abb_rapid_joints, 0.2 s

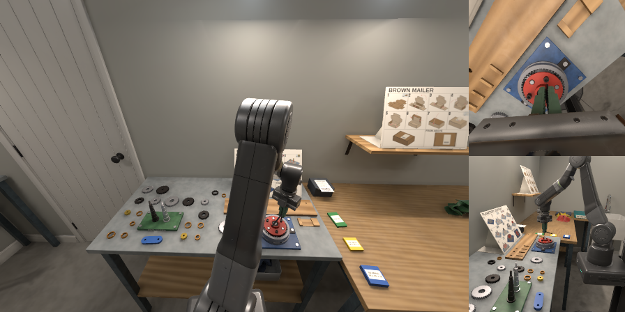R joints 31 33 95 1 55 18, 403 -276 968, -3 4 -100, -76 -65 0, 5. Torso joints 484. Base. Camera -78 -10 1552, 87 -8 -48, -9 -100 0
MoveAbsJ [30.7,32.9,94.9,1.1,55.0,17.8], vmax, fine, tool0;
g_MoveTo 5.3;
Set_torso [484.2];
Set_base [0.0,0.0,0.0];

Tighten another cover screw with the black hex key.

MoveAbsJ [30.7,34.4,94.8,1.0,53.1,14.6], vmax, fine, tool0;
g_MoveTo 0.0;
Set_base [0.1,0.1,0.0];
